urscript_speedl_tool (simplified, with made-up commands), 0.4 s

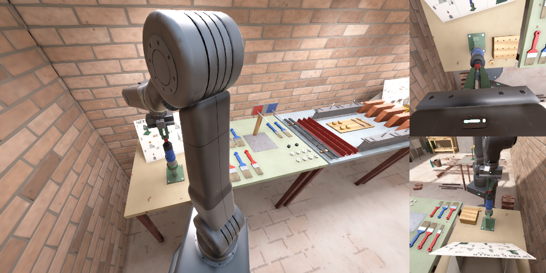R -188 426 487, 1 100 0, 97 -1 25, 10. Base. Camera 768, 0 66 75, 100 0 0

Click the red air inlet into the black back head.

speedl(in_tool([0.000, 0.000, 0.021, 0.00, 0.00, 0.00]), a=5)
rq_move(254)
set_base([0.000, 0.000, 0.000])
